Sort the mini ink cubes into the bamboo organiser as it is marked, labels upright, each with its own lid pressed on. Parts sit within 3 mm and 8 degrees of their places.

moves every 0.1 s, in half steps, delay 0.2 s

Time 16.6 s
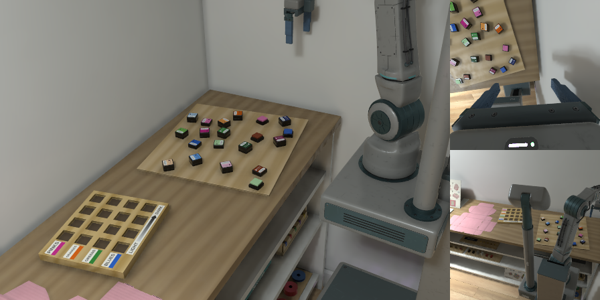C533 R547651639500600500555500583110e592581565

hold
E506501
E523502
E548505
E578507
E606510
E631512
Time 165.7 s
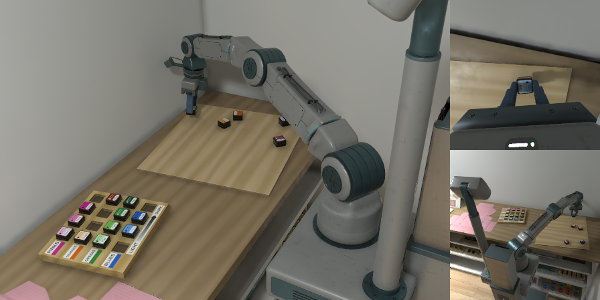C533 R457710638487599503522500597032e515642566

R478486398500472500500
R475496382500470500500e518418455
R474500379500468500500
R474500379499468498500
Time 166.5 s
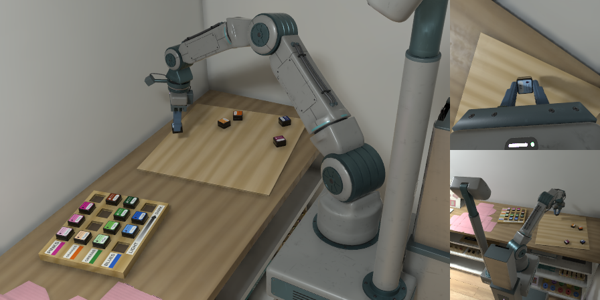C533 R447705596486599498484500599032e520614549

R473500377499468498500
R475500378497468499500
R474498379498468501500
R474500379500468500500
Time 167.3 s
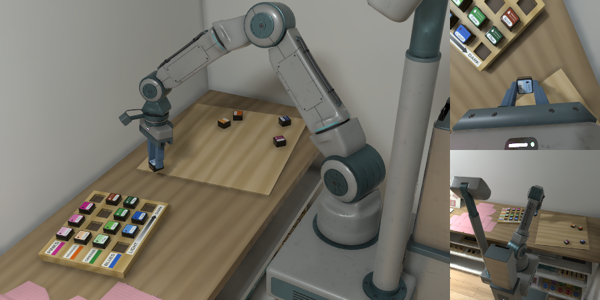C533 R437705546489599492442500581032e517602532

R474500379500468500500
R474500379497468499500
R474500379497468499500
R474502379500468500500
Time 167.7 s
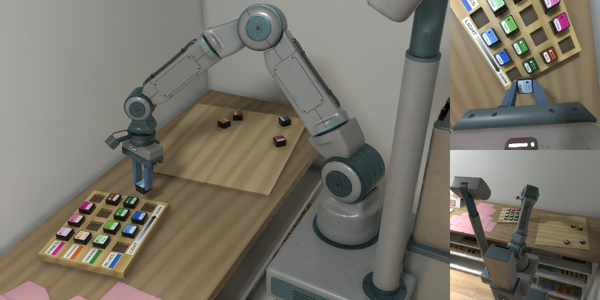C533 R431705520491599490424500565032e512601524

R474508380500468500500
R475512382500468500500
R476516390498470501500
R482516412498478501500
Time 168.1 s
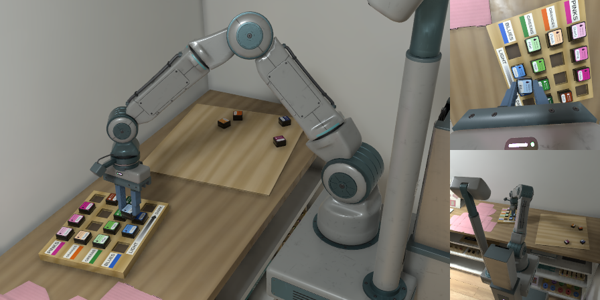C533 R426706495494599488411500546032e505602517

R486514438501484502500
R493510468
R499504487500496500500
hold
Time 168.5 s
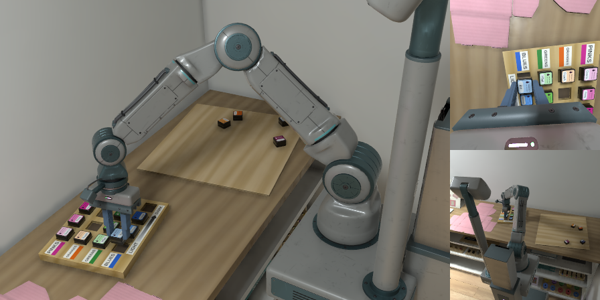C533 R422710479496599487405500532032e497606511

R500500500
hold
hold
hold
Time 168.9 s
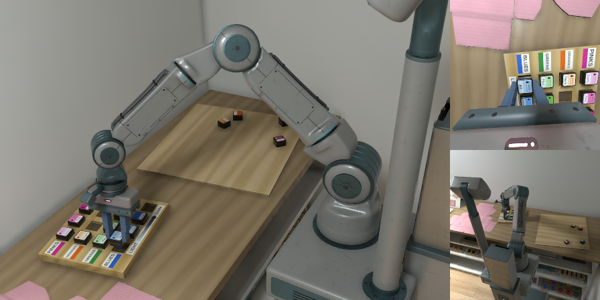C533 R422710478496599487405500532032e497607511

R501508502
R503516501
R503522501
R503520501
R501518502
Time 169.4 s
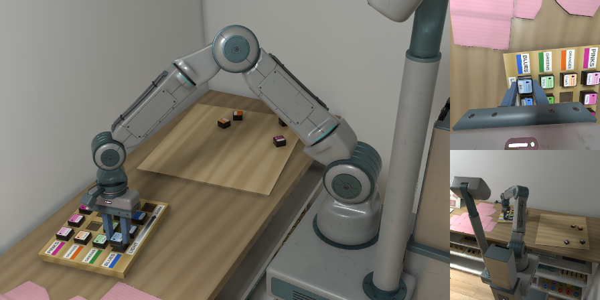C533 R422712478496599487405500532032e496607511

R500514500
R500510500
R499510498
hold
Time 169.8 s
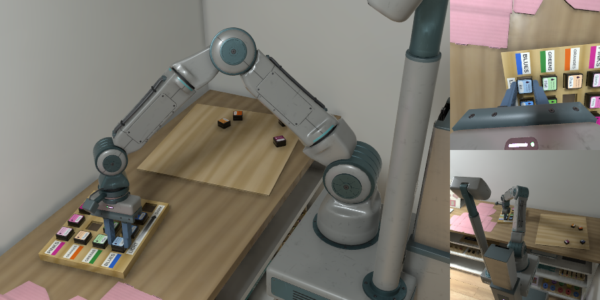C533 R423715478496599487405500532032e495609511

hold
R499502498498500501510
R499502498498500501509
hold
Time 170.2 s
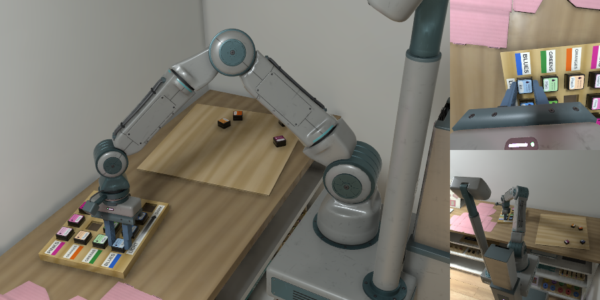C533 R423716478496599487405500532032e494609511

hold
hold
hold
R500488500
R501476502
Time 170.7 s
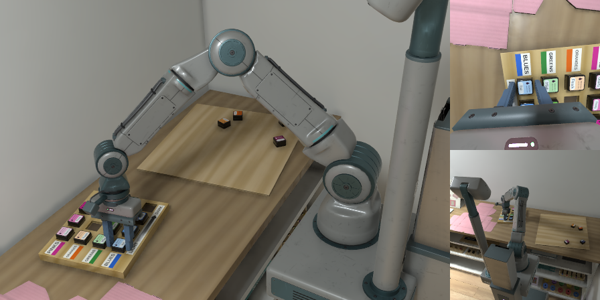C533 R423716478496599486405500532041e494609511

R501464502
R504460505502504499500
R516460517502512499500
R532466534502522499500
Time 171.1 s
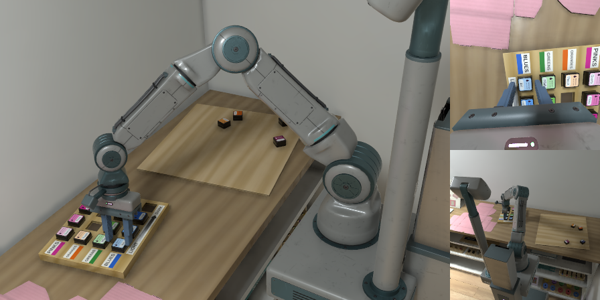C533 R423711478495599487405500532041e496608511

R552476560502536499500
R572490580502548499505
R582498593502556499500
R585498596501560497500
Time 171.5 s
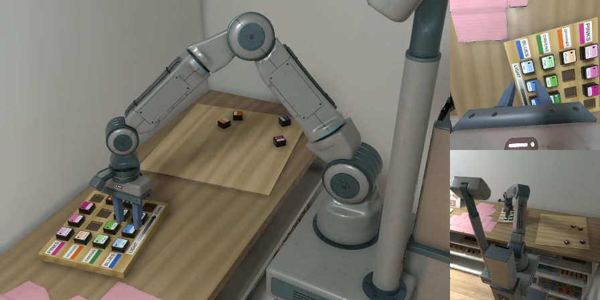C533 R430705487493599489413500550041e504600511

R585500596501560497500
R587500595503560497500
R587500595502558495500
R587500595500558496500
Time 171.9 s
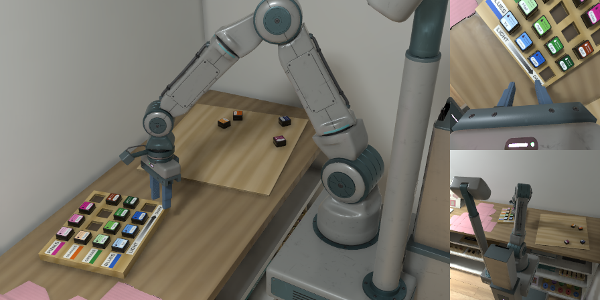C533 R448705507491599494442500581042e520591511

R588500597500560496500
R588500597501560497500
R587500595500560496500
R589500594500560496500
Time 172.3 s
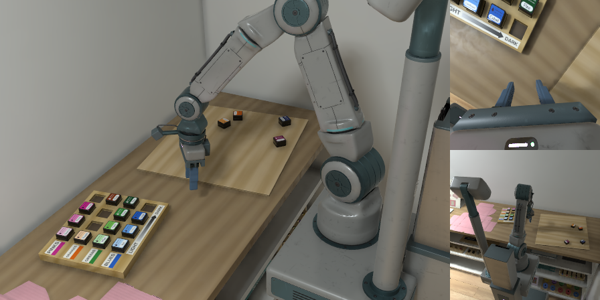C533 R466705527492600498481500598046e531586510

R589500594500558496500
R587498595500558496500
R589500594500560496500
R589500594500560496500
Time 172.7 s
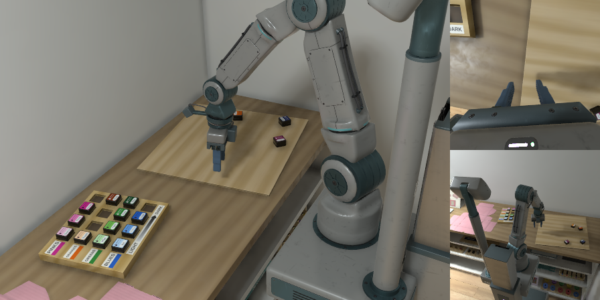C533 R482705544493600501519501598046e538584510

R589500594498560496500
R587502595498560496500
R587508595498558496500e513512545
R588512593498558496500
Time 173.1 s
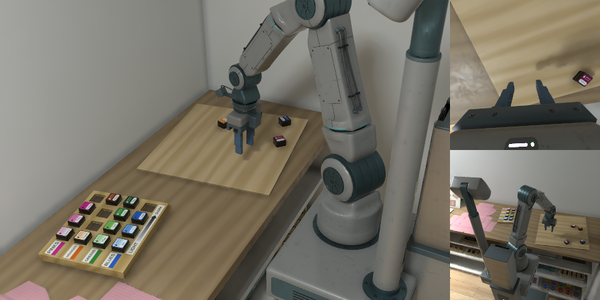C533 R502705566497600502563501578046e542585514

R587522591497558499500
R580528585497554499500
R563530569499544498500
R544526546499530498500
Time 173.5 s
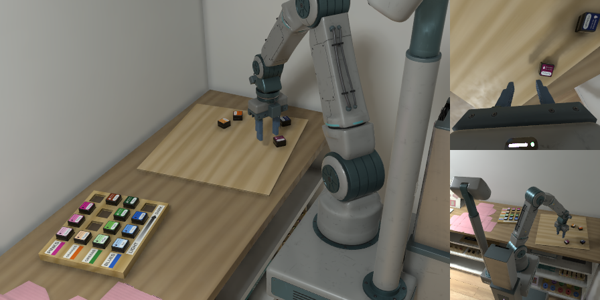C533 R520708585499600500589501546046e544588524

R523516523500516500500
R508508509
hold
hold
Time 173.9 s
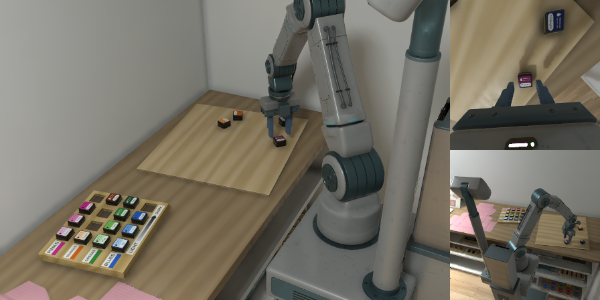C533 R528713594500600500596501528046e544592533

R500500500
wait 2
R500508500
R500516500
R500522500
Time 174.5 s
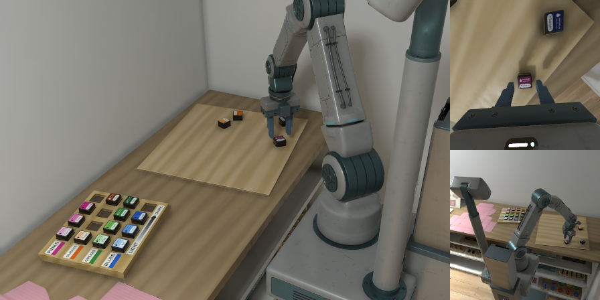C533 R528713594500600500596500528046e544593534

R500522500
R500518500
R500512500
hold
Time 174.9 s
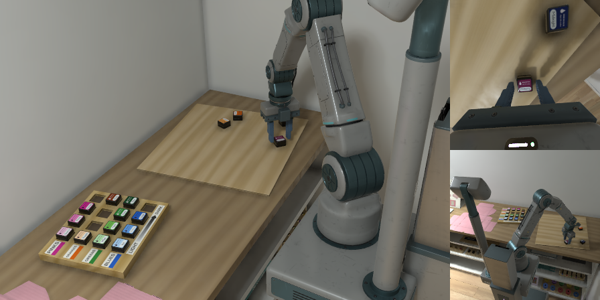C533 R528718594500600500596500528046e543594536

R500502500
hold
R500500500500500500474
hold
hold
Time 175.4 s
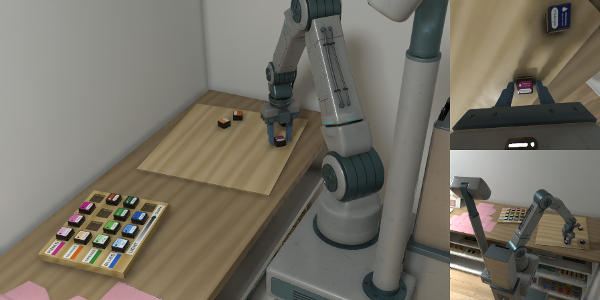C533 R528719594500600500596500528046e543595537

hold
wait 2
R500486500
R500472500
R500458500
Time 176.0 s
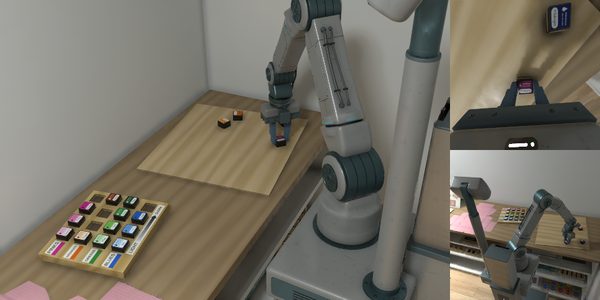C533 R528719594500600500596500528032e543595537

R495452498500498500500
R478452490499494498500
R457458477499490498500
R427474462500484500500
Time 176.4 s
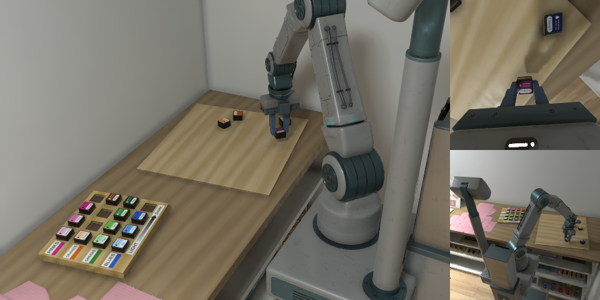C533 R528710594500600500596500529032e544592532

R402490451500480500500
R387498445500478500500
R381500441500476500500
R382500440498474501500
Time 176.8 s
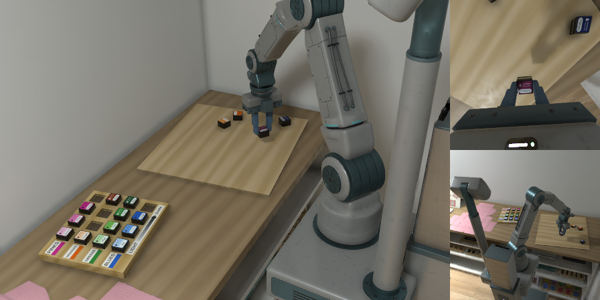C533 R511705586500600500592500540032e541589526

R382500440498474501500
R381500442501476502500
R381500441501476502500
R381500441500474500500
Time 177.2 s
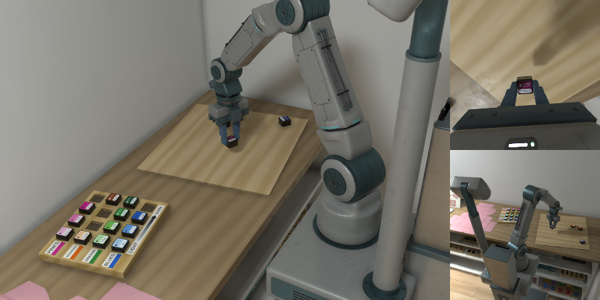C533 R490705575500600500584500554032e533590523

R383500442500474500500
R382500440500476500500
R382500440499476503500
R381500441501476502500
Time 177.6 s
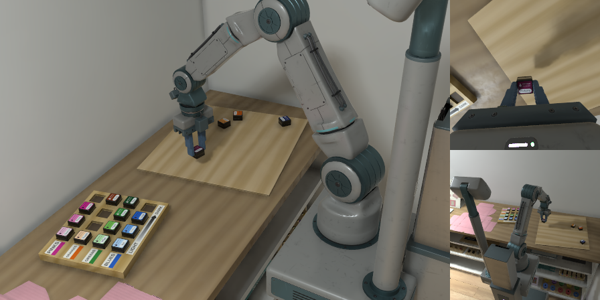C533 R466705563501600500573499569032e522594521

R381500442500474500500
R382500440500474500500
R383502442500476500500
R383504442501476502500
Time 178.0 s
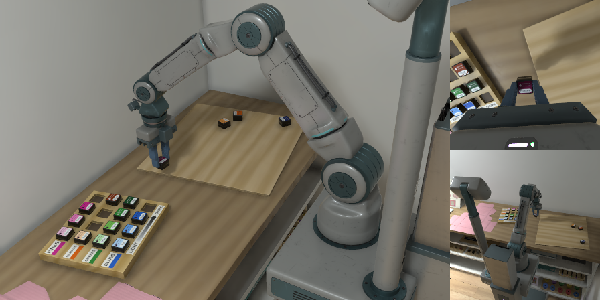C533 R438705549501600500558500582032e509600520

R382508440501476502500
R386512443501476502500
R392516447498476501500
R414518457498482501500
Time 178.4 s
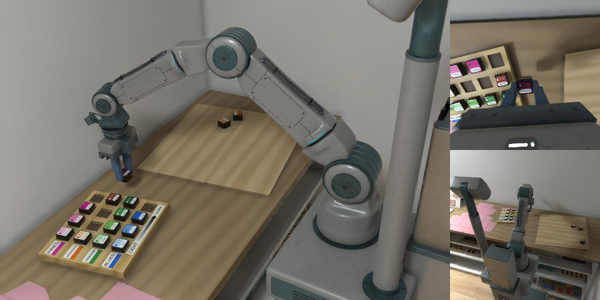C533 R417706538501600500545499590032e494612517

R441516469501488502500
R469510485501494502500
R489504494
R498502501
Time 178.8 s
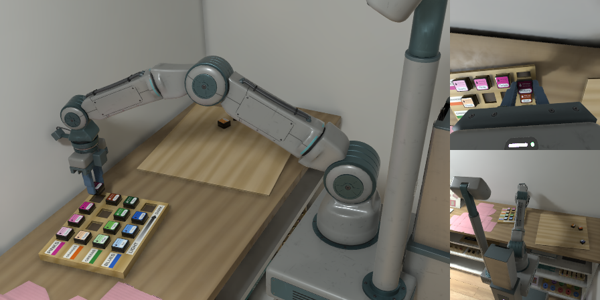C533 R398710528500600500532500595032e482626514

hold
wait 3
R503508503
R504516505500498500500
R504522505
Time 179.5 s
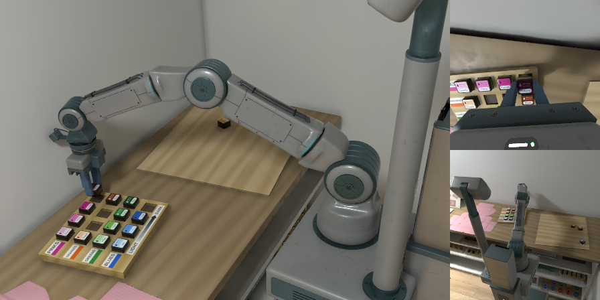C533 R397710528500600500531500595032e481628514

R503520501
R500518500
R500514500
R500512500
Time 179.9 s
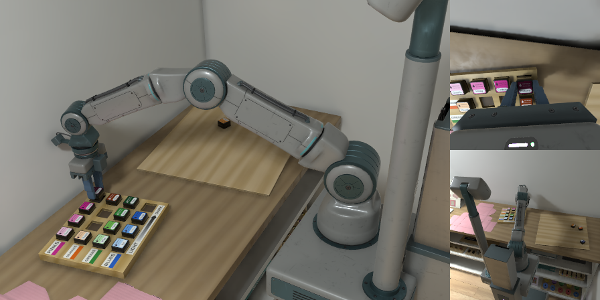C533 R398714528500600500530500595032e480629514

R500508500
R500506500
hold
hold
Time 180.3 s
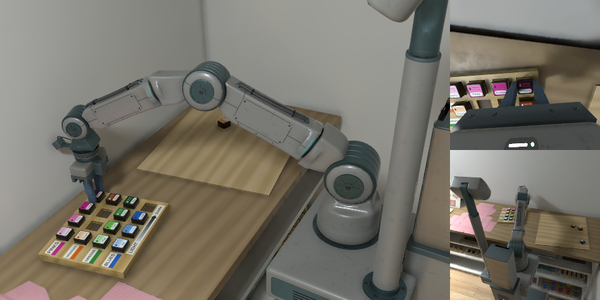C533 R398717528500600500530500595032e480630515

R500502500500500500510
R500502500500500500509
hold
hold
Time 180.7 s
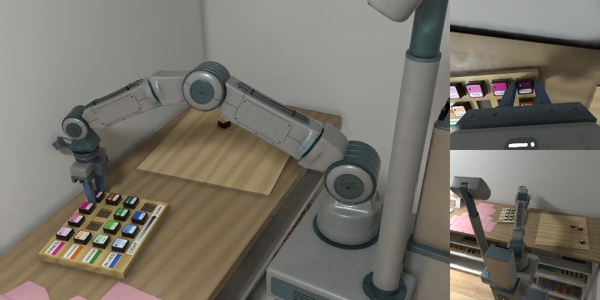C533 R398717528500600500530500595042e480630515

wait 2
R500486500
R501474502
R501462502
R504458505
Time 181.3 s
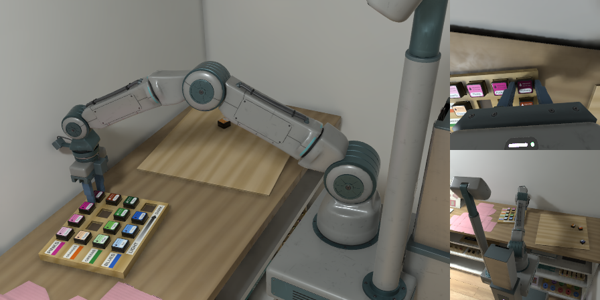C533 R398715528500600500530500595041e480630514

R516458517500496500500
R533464536500490500500e530466524
R555476561500482500500e543458540
R572490580500474500505e554456549
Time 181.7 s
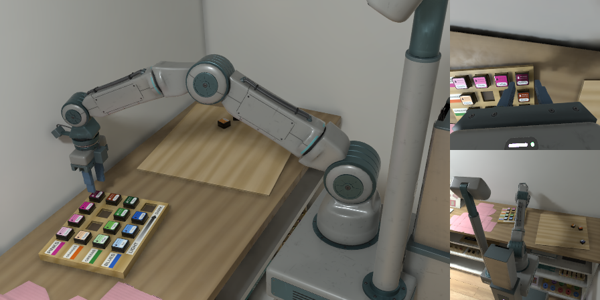C533 R400707531500600500529500596041e482626515

R582498593500472500500
R585498596500470500500
R588498597501470497500
R588498597501470497500
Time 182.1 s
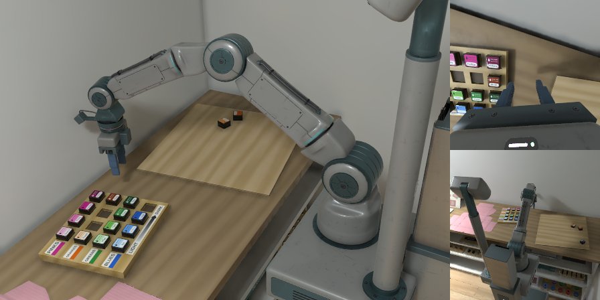C533 R414705547499600500511500599046e493617524

R586500598500472500500
R586500598500472500500
R588500597500470500500
R586500598500470500500
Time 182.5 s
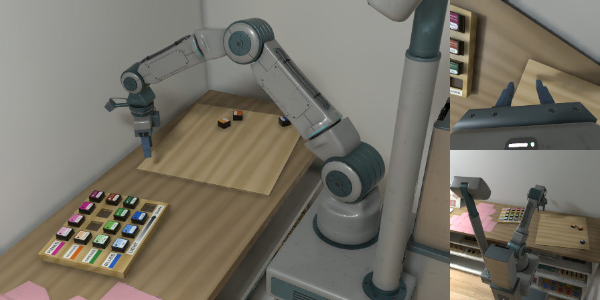C533 R432705568500600500490500599046e505611534

R586500598499470498500
R586500598501470497500
R585500596502470499500
R588502597500472500500
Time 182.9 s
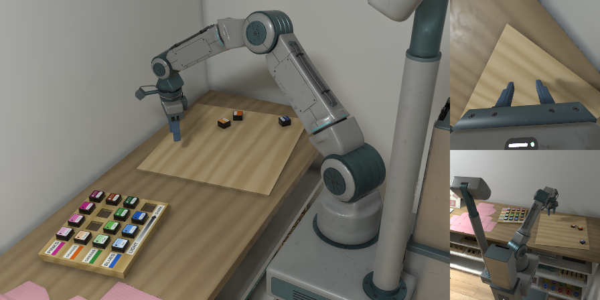C533 R450705588500600500468500595046e516610543

R589506599500472500500
R586512598500470500500
R584520592500470500500e548532551
R579528588502474499500e544538551
